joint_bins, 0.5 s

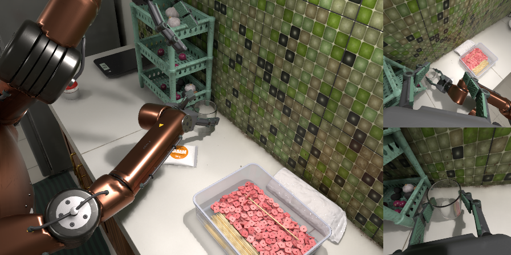R joints 100 -19 -52 37 -130 37 15, 574 552 55, 40 76 -51, 88 -47 0, 74. L joints 145 3 87 98 -97 -101 101, 536 431 404, 59 6 -80, -6 -99 -12, 100. Torso joints 217. Camera 694 -318 762, -14 74 -65, 98 19 0

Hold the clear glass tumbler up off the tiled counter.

129 140 125 153 123 141 143 111 128 128 128 128 128 128 128 184 128
